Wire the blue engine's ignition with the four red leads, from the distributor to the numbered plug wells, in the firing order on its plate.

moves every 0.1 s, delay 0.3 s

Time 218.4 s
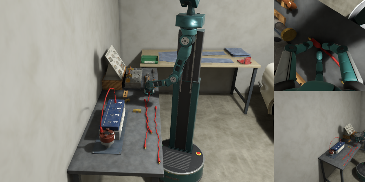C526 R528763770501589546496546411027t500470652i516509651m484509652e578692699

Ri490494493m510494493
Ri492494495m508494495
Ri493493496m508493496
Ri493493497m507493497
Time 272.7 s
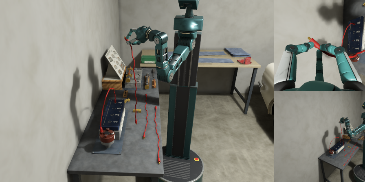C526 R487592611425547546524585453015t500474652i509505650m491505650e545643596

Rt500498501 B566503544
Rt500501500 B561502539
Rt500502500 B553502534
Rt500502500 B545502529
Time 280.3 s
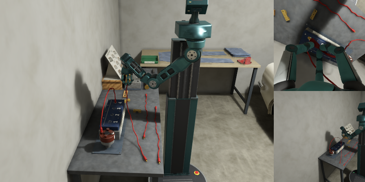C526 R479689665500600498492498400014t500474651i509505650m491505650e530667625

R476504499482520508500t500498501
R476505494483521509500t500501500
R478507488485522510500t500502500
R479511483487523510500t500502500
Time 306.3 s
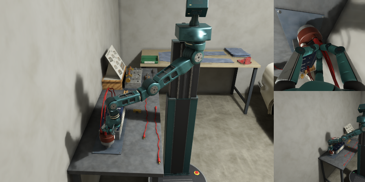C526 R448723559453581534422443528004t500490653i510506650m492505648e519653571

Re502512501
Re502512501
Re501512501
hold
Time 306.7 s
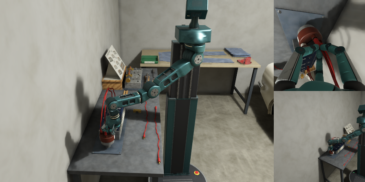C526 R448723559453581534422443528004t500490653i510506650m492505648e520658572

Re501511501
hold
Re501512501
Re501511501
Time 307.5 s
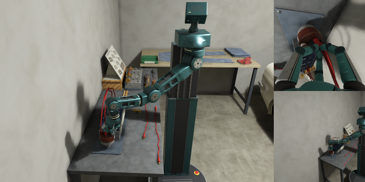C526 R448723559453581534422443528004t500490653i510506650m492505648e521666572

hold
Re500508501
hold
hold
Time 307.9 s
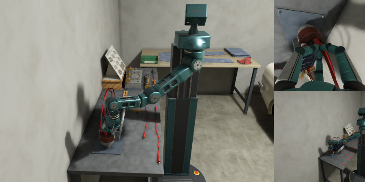C526 R448723559453581534422443528004t500490653i510506650m492505648e521669572

Re501505501
hold
hold
hold
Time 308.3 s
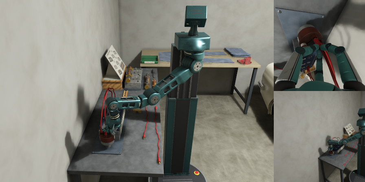C526 R448723559453581534422443528004t500490653i510506650m492505648e521670572

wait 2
R500510502
R500514502
R500518502i486492491
R499521502i484491489
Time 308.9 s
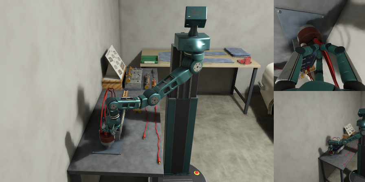C526 R448723559453581534422443528004t500490653i510506650m492505648e521671572

R498518502i483490488
R499516502i482490488
R499510502i482489487
R499504501i481489486
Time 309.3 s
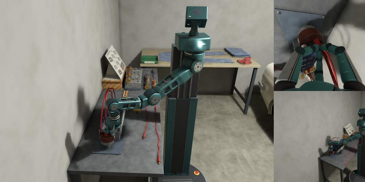C526 R448725559452581534423443528003t500491652i510506650m492505648e521670572

R499500501
R500497501
R500497501
hold
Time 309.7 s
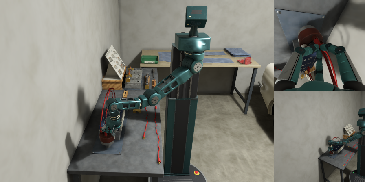C526 R448725559453581534423443528003t500490652i510506649m492505648e521671572

hold
hold
hold
R501498501
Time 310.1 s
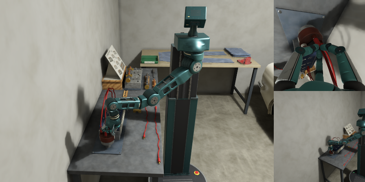C526 R448724559453582534422444528004t500490653i510506650m492504648e521671572

R501497501
hold
hold
hold
R500493500e500496499
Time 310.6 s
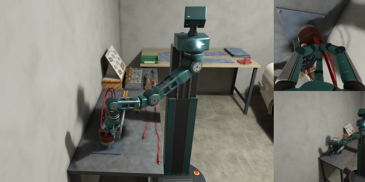C526 R448724559453582534422444528004t500490653i510506650m492504648e521671572

R500485500e500488499
R500476500e500480499
R501469500e500476499
R503473501e500477500
R502475500e500477500
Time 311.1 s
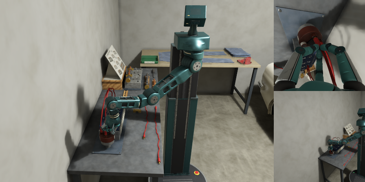C526 R447720559453582534422444528003t500490653i510506650m492504648e521670572

R500478500e500477500
R500481500e500478500
R500486500e500479500
R501493500
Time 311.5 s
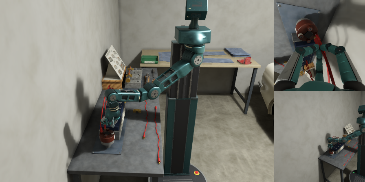C526 R448708560453581534422444528003t500490653i510506650m492504648e521660572

hold
hold
hold
hold
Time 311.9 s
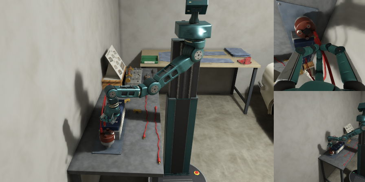C526 R448704560453581534422444528003t500490653i510506650m492504648e521652572

hold
hold
R501500501
R500506500e500506500
R500514500e500514500
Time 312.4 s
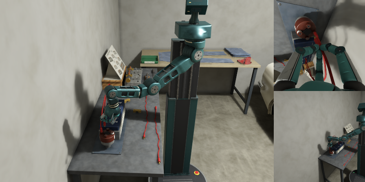C526 R448704559453582534422444528003t500490653i510506650m492504648e521652572

R500521500e500520500
R500522500e500522500
R500520500e500521500
R500512500e500515500
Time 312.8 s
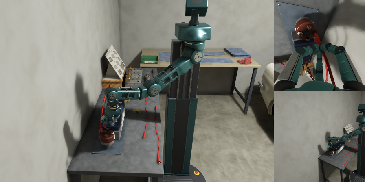C526 R448708560453581534422444528003t500490653i510506650m492504648e521655572

hold
hold
hold
hold
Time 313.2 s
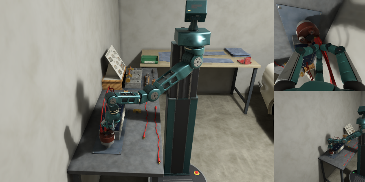C526 R448715559453581534422444528003t500490653i510506650m492504648e521663572

hold
R501504500500497498500
R501508500499494497500
R500509501498493496500
R500509501498493496500
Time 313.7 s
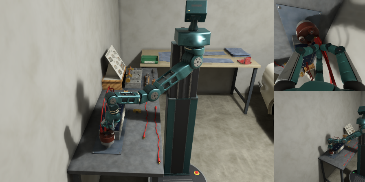C526 R448714559453581534422444528003t500490653i510506650m492504648e521663572

R500508500
R501508500
R501509500
R500510500
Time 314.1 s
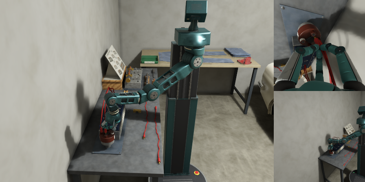C526 R448718559454584528417448522003t500490653i510506650m492504648e520663574

R500508500
hold
hold
hold
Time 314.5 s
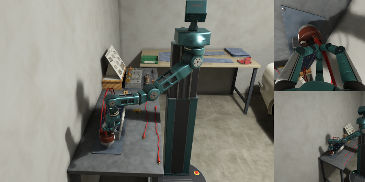C526 R448722559454585527417449521003t500491653i510506650m492504648e520663574

R500502501499500499500
R501502501498500499500
R501506502
R500511501
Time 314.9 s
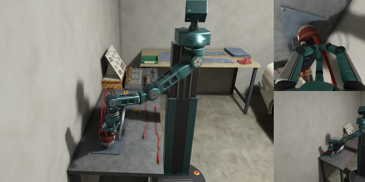C526 R448722559454585527417448521003t500491652i510506650m492504648e520662574

R500515501
R500516501
R500520501
R499522502i480489485
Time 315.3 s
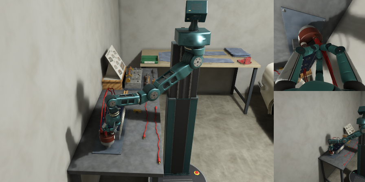C526 R448723559454585526417449522003t500491652i510506649m492504648e520663574

R500519502
R500518501
R500512501
R500506501
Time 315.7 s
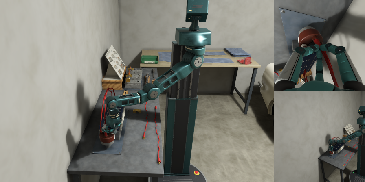C526 R448725559453585526418448522002t500491652i510506649m492504648e519662574

R501502501i480488485m512493493
R501499501
R501499501
hold
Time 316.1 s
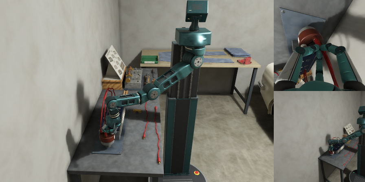C526 R448725559454585525417448522002t500491652i510506649m492504648e520662574

R501500500
hold
R501500500t500491500i501500501m493504504
Rt500487496i507504503m490506504
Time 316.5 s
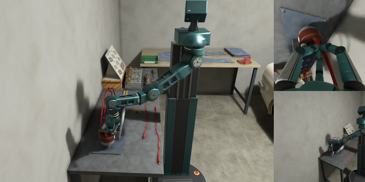C526 R448724560455585526417449522003t500491652i510506649m492504648e520663574

Rt500486496i507504503m491505504
Rt500482499
Rt500490502
Rt500495503
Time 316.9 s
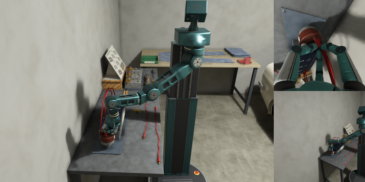C526 R448724559455585526417449522015t500482650i513507651m487507651e520663574

hold
Rt500501501
hold
hold
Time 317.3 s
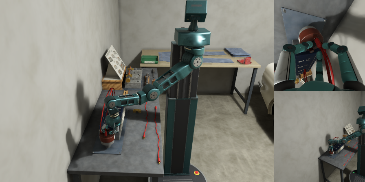C526 R448724560455585526417449522029t500470652i517510652m484509652e520663574

hold
hold
R500501500
hold
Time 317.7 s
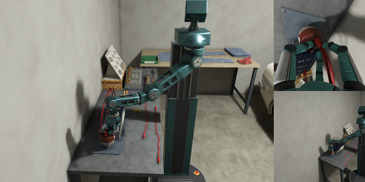C526 R448724560455585526417449522028t500470652i517510652m484509652e520663574

R500501499
hold
hold
R507497497498501503500
